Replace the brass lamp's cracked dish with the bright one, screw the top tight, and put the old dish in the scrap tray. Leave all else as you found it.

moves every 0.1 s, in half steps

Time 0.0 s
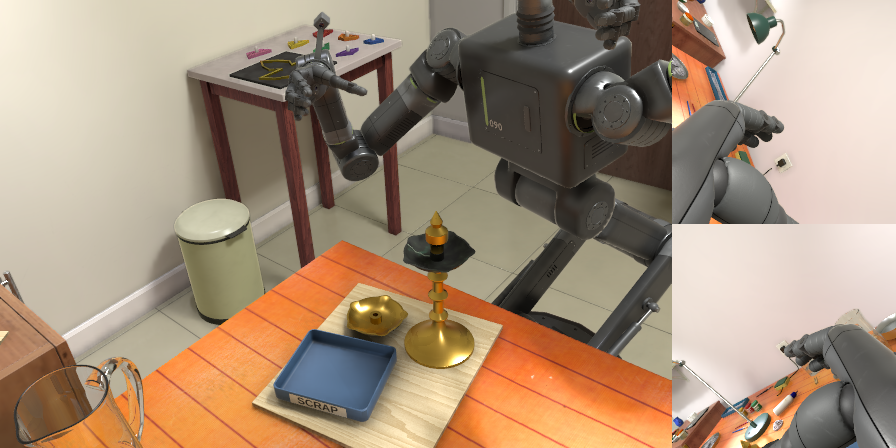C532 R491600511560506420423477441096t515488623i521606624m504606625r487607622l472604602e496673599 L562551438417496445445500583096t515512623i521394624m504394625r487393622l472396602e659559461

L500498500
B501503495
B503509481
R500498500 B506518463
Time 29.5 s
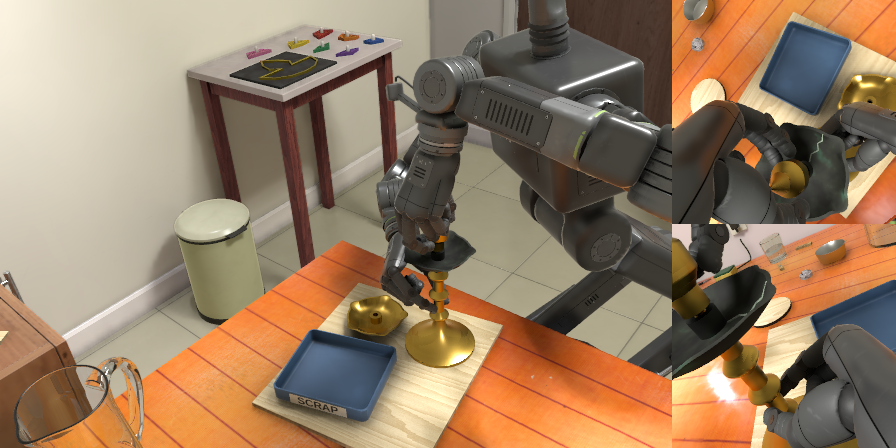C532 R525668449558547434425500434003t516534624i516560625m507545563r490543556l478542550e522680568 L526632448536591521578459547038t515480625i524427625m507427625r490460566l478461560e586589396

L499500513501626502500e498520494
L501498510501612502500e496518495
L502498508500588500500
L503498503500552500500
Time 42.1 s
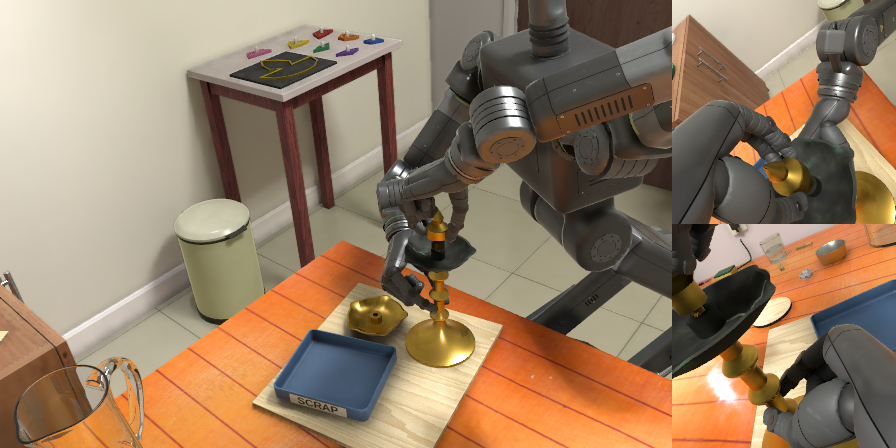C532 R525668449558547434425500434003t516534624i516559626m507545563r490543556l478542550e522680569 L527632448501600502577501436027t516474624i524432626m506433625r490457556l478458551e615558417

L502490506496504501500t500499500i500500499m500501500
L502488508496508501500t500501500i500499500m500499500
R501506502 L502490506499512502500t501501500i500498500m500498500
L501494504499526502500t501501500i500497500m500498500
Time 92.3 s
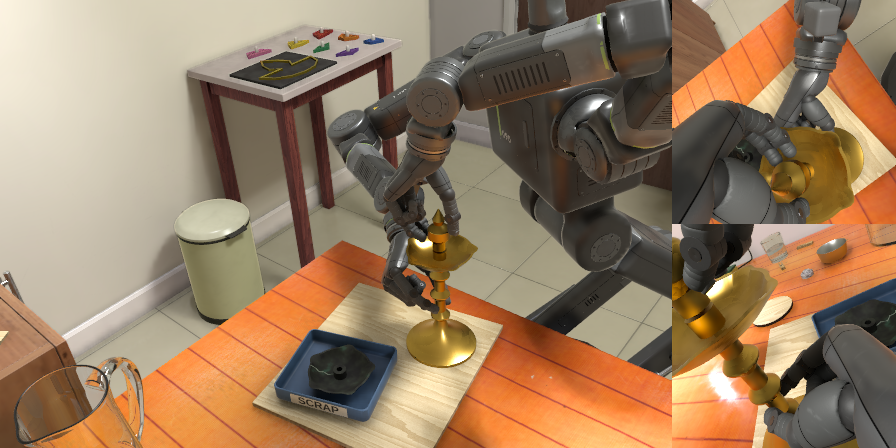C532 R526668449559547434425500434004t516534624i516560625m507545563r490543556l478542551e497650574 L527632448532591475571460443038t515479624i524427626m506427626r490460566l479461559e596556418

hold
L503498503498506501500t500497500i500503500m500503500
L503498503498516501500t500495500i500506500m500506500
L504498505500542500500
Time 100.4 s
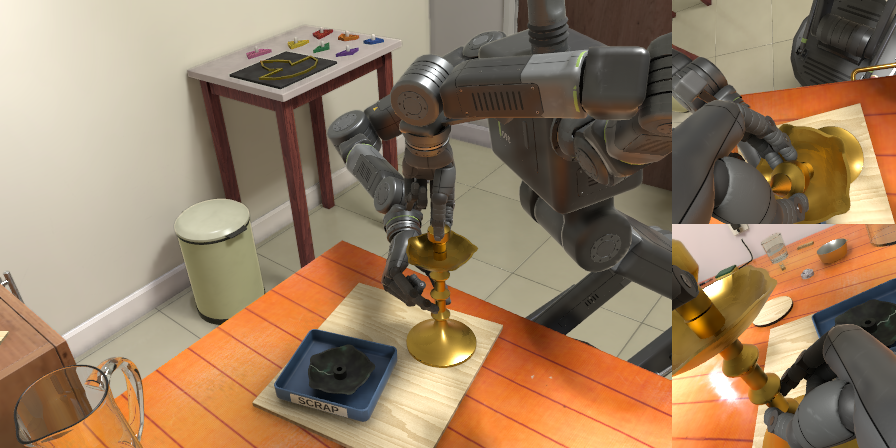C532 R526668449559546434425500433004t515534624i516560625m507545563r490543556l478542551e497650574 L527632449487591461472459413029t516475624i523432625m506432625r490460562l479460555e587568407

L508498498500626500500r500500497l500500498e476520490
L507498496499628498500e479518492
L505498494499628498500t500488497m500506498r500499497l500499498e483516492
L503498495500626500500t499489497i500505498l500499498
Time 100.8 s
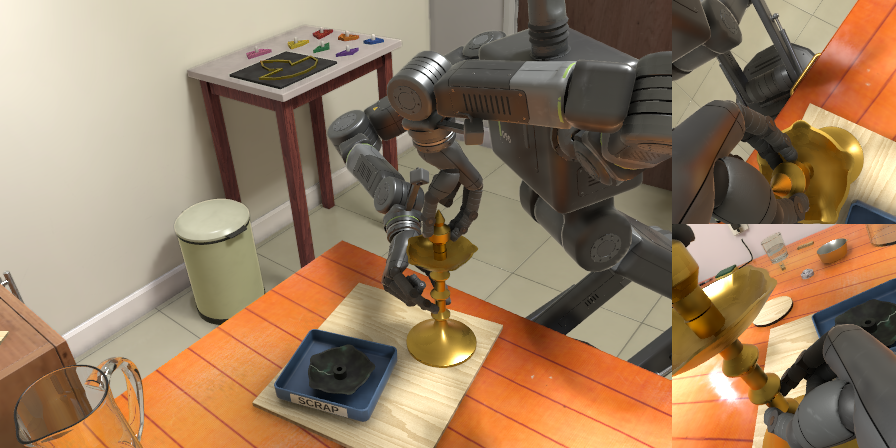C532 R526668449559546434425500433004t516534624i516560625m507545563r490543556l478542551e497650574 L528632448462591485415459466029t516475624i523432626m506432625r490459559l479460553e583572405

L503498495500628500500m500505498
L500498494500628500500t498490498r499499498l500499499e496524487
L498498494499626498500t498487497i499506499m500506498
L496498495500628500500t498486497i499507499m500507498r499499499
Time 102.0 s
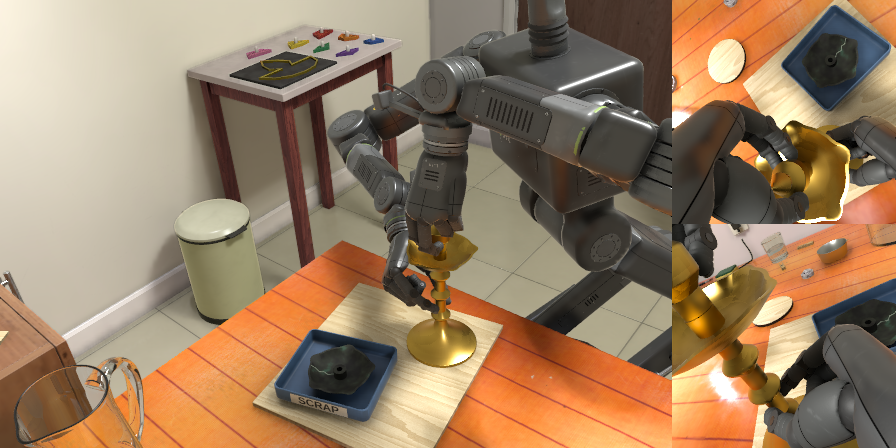C532 R526668449559546434425500433004t516534624i516560625m507545563r490543556l478542551e497650574 L527632448527591531559458569029t516475624i524431626m506431626r490457556l478458551e586588397

L497498511501626502500i499505498m500505498e505524490
L499498513501628502500t498493498e500520494
L501498512501620502500t499492498i499505499e497514497
L501498510501602502500t499489498i499507499m500508498e493512498
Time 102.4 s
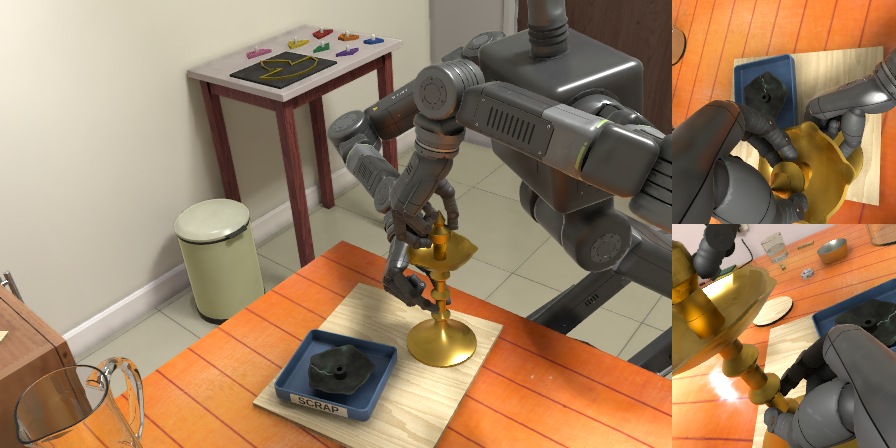C532 R526668449559546434425500433004t516534624i516560625m507545563r490543556l478542551e497650574 L527633448541591499591459500029t515475624i524431625m506431625r490457556l478458551e586591395

L502498508500570500500t499488497i499508498
L501498504500534500500t500487497i499508498m500508497
L501498504
L501498502502502501500t499488497
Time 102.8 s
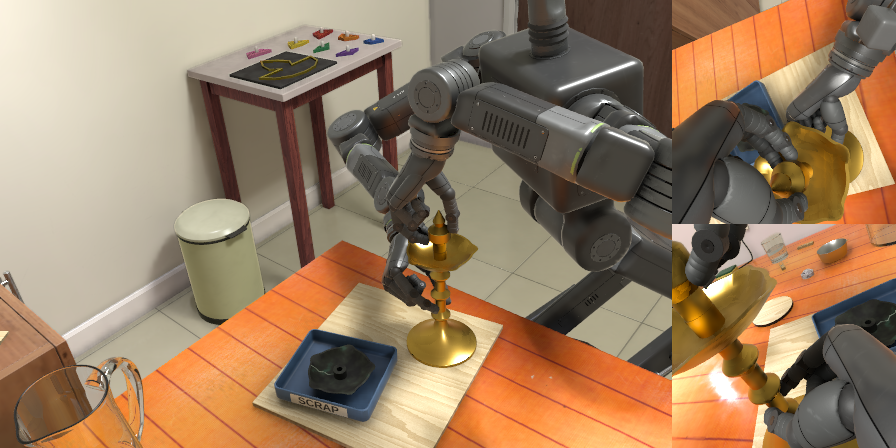C532 R526668449559546434425500433004t516534624i516560625m507545563r490543556l478542551e497650574 L527632448539591486586459471028t515475624i524432625m506431625r490457556l478458551e585592395

hold
hold
L501498502500494500500t500490498i499505499m500506498
L501498502500488500500t500497500i500502500m500502500
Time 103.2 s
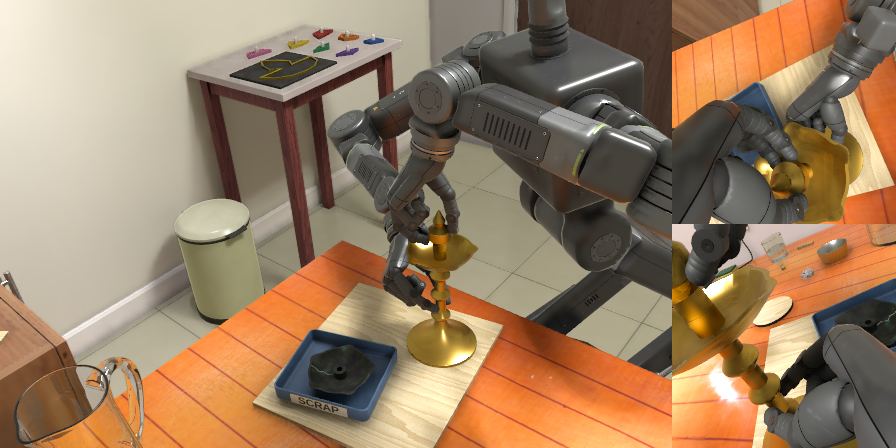C532 R526668449559546434425500433004t515534624i516560625m507545563r490543556l478542551e497650574 L527633448539591488587459471029t515475624i524432625m506431625r490457556l478458551e585592395

R501506502 L502498499498468501500t500501500i500499500m500499500
L501498498498442501500i500499500m500499500
L501498496500412500500t501501500i500498500m500498500e508494500
L502498493500388500500t501502500i500498500m500498500
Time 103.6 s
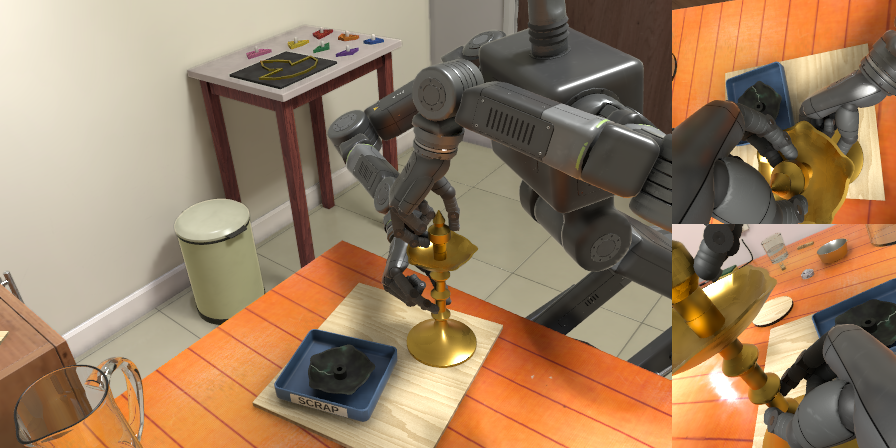C532 R526668449559546434425500433004t516534624i516560625m507545563r490543556l478542551e497650574 L527632448541591502591459505032t515477624i524430625m506429626r490457556l478458551e586591395

L504498493500376500500t501503500i500497500m500498500
L507498494498374501500e498480507
L507498496500372500500r500501502l500501501e492482509
L508498498500374500500r500502506l501502505e489478512
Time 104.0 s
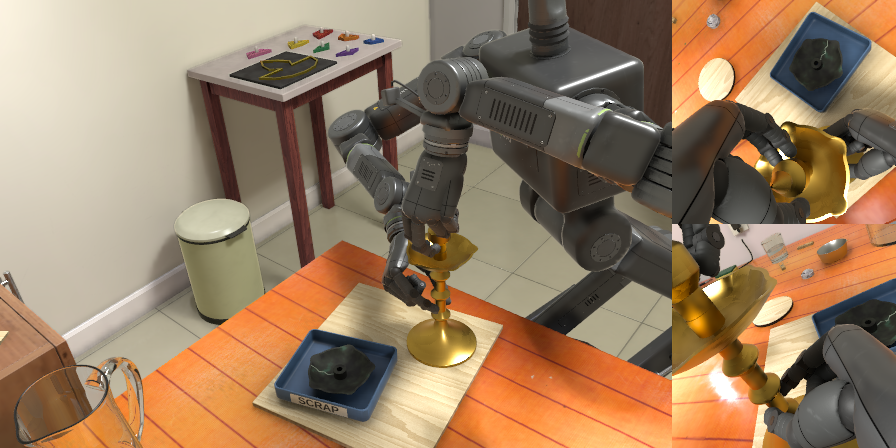C532 R526668449559546434425500433004t516534624i516560625m507545563r490543556l478542551e497650574 L527633448525591533555459573037t515479624i524427625m506427626r490457556l478458551e586588397

L508498500500374500500r500501504l500501503e487472514
L511496501500374500500r500503504l501502504e488470516
L511496503500376500500i499500500r500502504l501502503e486472517
L509498504499374498500
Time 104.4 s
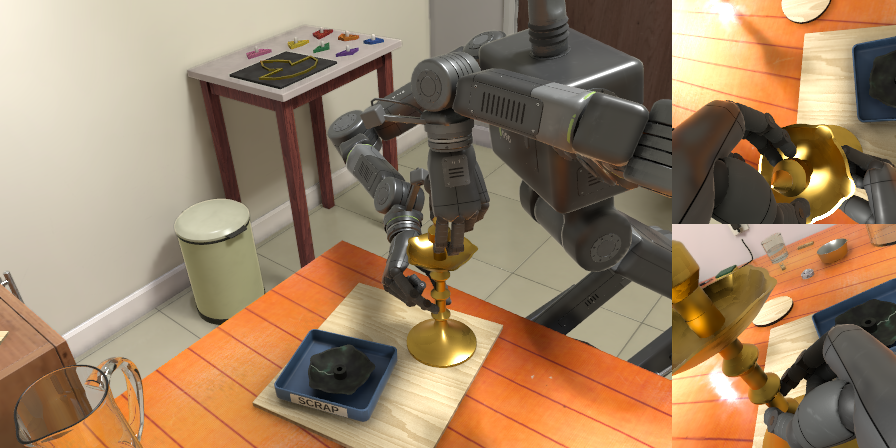C532 R526668449559546434425500433004t516534624i516560625m507545563r490543556l478542551e497650574 L528632448491591540480459589038t515480624i524427625m506427626r490460562l479461556e584582399

Rt498516494 L508498506499374498500l500500502
L507498509500372500500r500500502e490472517
L507498509500374500500l500500501e494478514
L505498509500374500500r500499501l500500501e497482511
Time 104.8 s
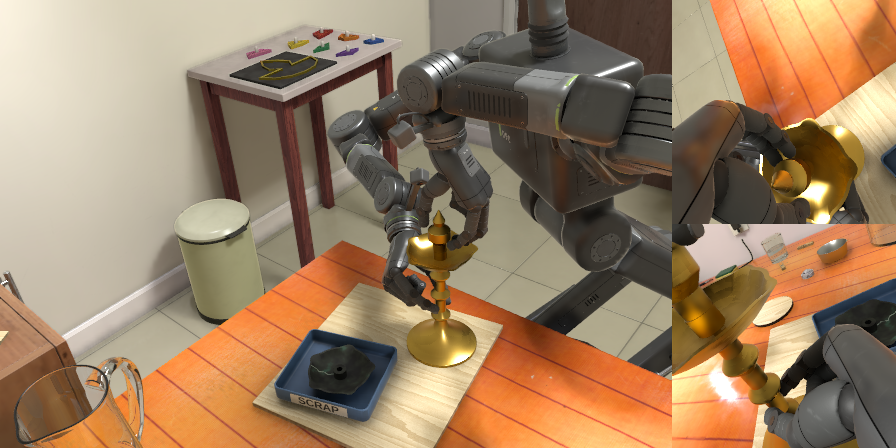C532 R526668449559546434425500433004t515534624i516560625m507545563r490543556l478542551e497650574 L528633448464591518418459540038t515480624i523427625m506427626r490461565l479461559e582576403

L503498512500376500500e501480512
L501498512500378500500e505484509
L501498510500390500500e509486508
L500498506500412500500e507492504
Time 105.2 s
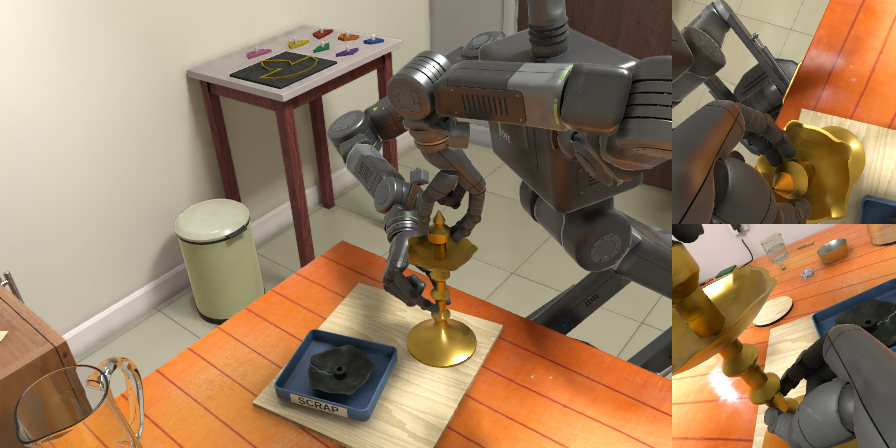C532 R526668449559546434425500433004t515534624i516560625m507545563r490543556l478542551e497651574 L528633449462591485415460467038t515480624i523427625m506427626r490460566l479461559e583573405

L499496504500448500500
hold
hold
hold
Lt500495500i500505500m500505500
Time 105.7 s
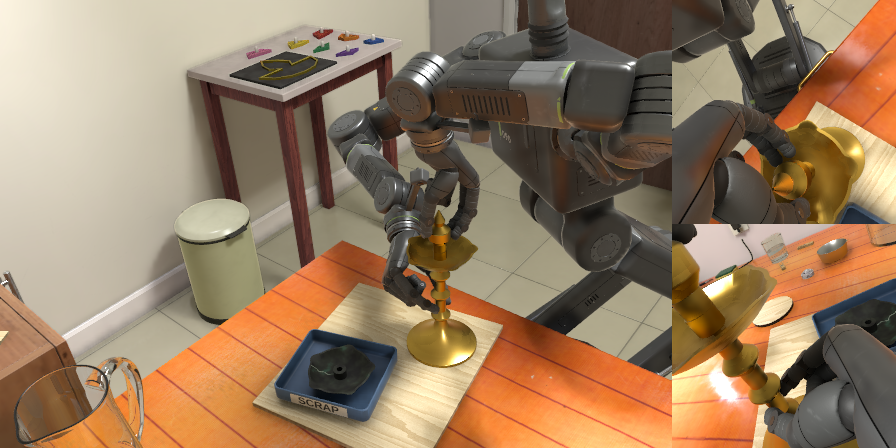C532 R526668449559546434425500433004t515534624i516560625m507545563r490543556l478542551e497650574 L528632449467591477425460448038t515480624i523427625m506427626r490460566l479461559e583572405

L501498502
Li500505500m500506500
L501500502500502500500t499501500i500501500m500506500
L501500502500506500500t500493499i500504499m500503499
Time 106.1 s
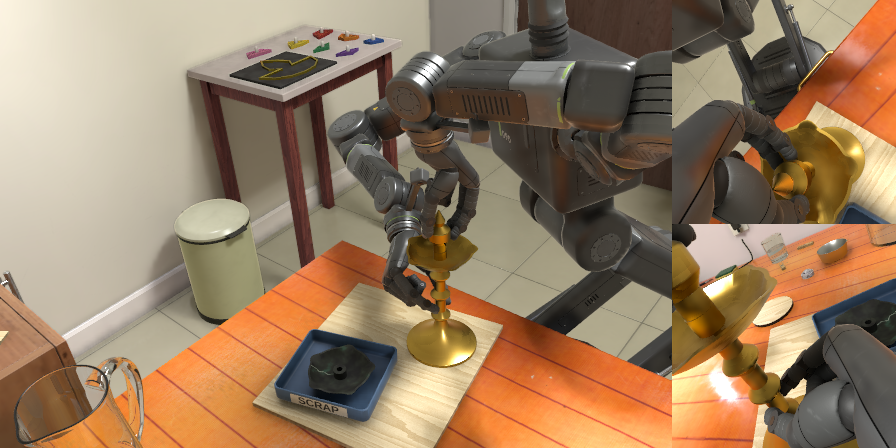C532 R526668449559546434425500433004t515534624i516560625m507545563r490543556l478542551e497650574 L528632449467592477424460449031t516477625i524431626m506432626r490460566l479461559e583572405

L500502500500510500500t501480495i499510497m500508496r500500498l500499498
L500502500500518500500t503469490i498515496m500513494r500500497l501500497
L502502499500530500500t503467488i498516495m500514494l501499497
L501502498500550500500i498516495m499515494r500500497l501499497
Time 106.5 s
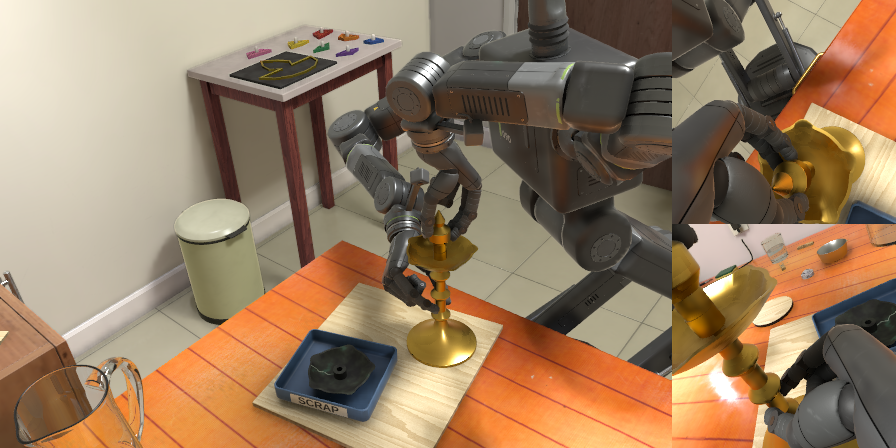C532 R526668449559546434425500433004t515534624i516560625m507545563r490543556l478542551e497650574 L528633449464591482419459458028t516475624i523432625m506433625r490460563l479461557e583572405

L501504498500566500500r500500497
L501504498500568500500i498517495l500500498
L501502498500562500500r500500497l500500498e494514493
L499504498499556498500
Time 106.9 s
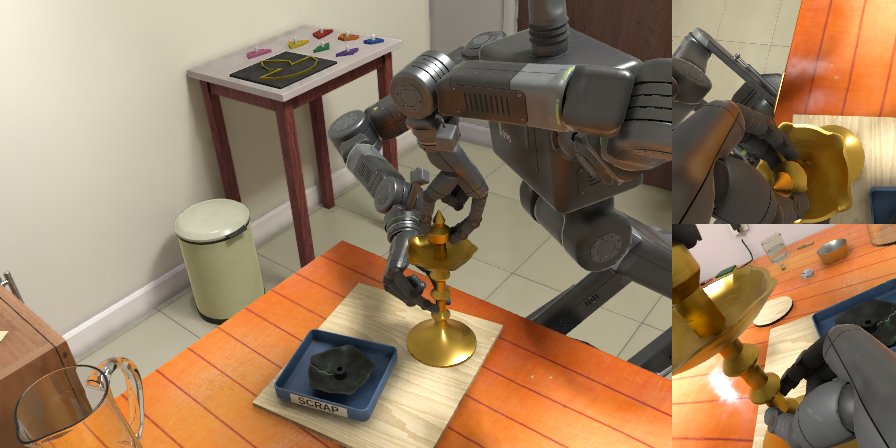C532 R526668449559546434425500434004t515534624i516560625m507545563r490543556l478542551e497650574 L528633448459591499409459497027t516475624i524432625m505433625r490460560l479460554e583574404

L499504498499554498500t502468488r500499497l500499498
L499502498499552498500
L498504499500554500500
L498504499499554498500r499499499l500499499
